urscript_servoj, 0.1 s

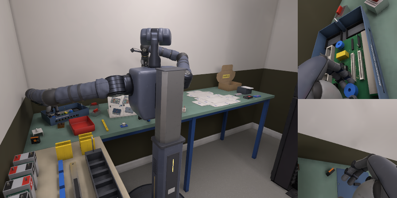R joints 112 37 -85 100 73 -104 85, 561 -179 328, 0 1 -100, 88 -47 0, 29, tips 15 25 124, 24 69 125, 7 69 125, -10 40 66, -21 39 60. L joints 64 69 -68 51 121 -72 -78, 533 557 42, 0 0 -100, -63 77 0, 18, tips 15 -30 124, 24 -63 126, 6 -62 125, -10 -42 56, -22 -41 52. Torso joints 693. Base. Camera -792 479 547, 84 -44 -31, -47 -89 1
servoj([1.9561, 0.6534, -1.4795, 1.7443, 1.2745, -1.8167, 1.4758]) # right
rq_move(177) # right
set_thumb([0.015, 0.025, 0.124]) # right
set_index([0.024, 0.069, 0.125]) # right
set_middle([0.007, 0.069, 0.125]) # right
set_ring([-0.010, 0.040, 0.066]) # right
set_little([-0.021, 0.039, 0.060]) # right
servoj([1.1129, 1.2021, -1.1798, 0.8859, 2.1116, -1.2606, -1.3692]) # left
rq_move(208) # left
set_thumb([0.015, -0.030, 0.124]) # left
set_index([0.024, -0.063, 0.126]) # left
set_middle([0.006, -0.062, 0.125]) # left
set_ring([-0.010, -0.042, 0.056]) # left
set_little([-0.022, -0.041, 0.052]) # left
set_torso([0.693])
set_base([0.000, 0.000, 0.0000])

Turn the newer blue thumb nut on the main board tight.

servoj([1.9561, 0.6543, -1.4793, 1.7450, 1.2747, -1.8165, 1.4758]) # right
set_thumb([0.016, 0.025, 0.124]) # right
set_ring([-0.010, 0.041, 0.066]) # right
servoj([1.0948, 1.2345, -1.1793, 0.9478, 2.1094, -1.1970, -1.2879]) # left
rq_move(241) # left
set_thumb([0.015, -0.029, 0.124]) # left
set_index([0.024, -0.064, 0.126]) # left
set_middle([0.006, -0.063, 0.125]) # left
set_ring([-0.010, -0.041, 0.058]) # left
set_little([-0.021, -0.041, 0.052]) # left
set_base([0.000, 0.000, -0.0001])
